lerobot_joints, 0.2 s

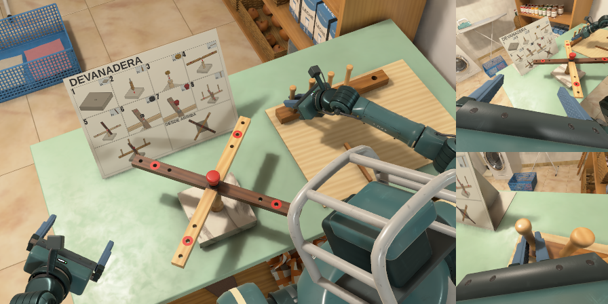R joints 57 39 -59 80 -126 42 12, 673 -191 70, 71 34 -62, 43 -90 0, 13. L joints -8 60 63 116 103 -91 140, 359 439 336, 76 -44 -48, -63 -69 -36, 110. Torso joints 347. Base. Camera -190 323 1291, 53 -19 -83, -39 -92 -4
{"right_j1.pos": 56.7, "right_j2.pos": 39.3, "right_j3.pos": -59.4, "right_j4.pos": 80.3, "right_j5.pos": -125.5, "right_j6.pos": 42.0, "right_j7.pos": 11.9, "right_grip.pos": 12, "left_j1.pos": -8.2, "left_j2.pos": 60.2, "left_j3.pos": 63.5, "left_j4.pos": 116.5, "left_j5.pos": 103.1, "left_j6.pos": -90.8, "left_j7.pos": 139.7, "left_grip.pos": 100, "t1.pos": 346.5, "forward.pos": 0.0, "left.pos": 0.0, "turn_left.pos": 0.0}

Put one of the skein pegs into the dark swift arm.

{"right_j1.pos": 57.2, "right_j2.pos": 39.5, "right_j3.pos": -59.2, "right_j4.pos": 80.9, "right_j5.pos": -125.3, "right_j6.pos": 42.8, "right_j7.pos": 12.1, "right_grip.pos": 0, "left_j1.pos": -8.2, "left_j2.pos": 60.2, "left_j3.pos": 63.5, "left_j4.pos": 116.5, "left_j5.pos": 103.1, "left_j6.pos": -90.8, "left_j7.pos": 139.7, "left_grip.pos": 100, "t1.pos": 346.5, "forward.pos": -0.2, "left.pos": -0.2, "turn_left.pos": 0.0}
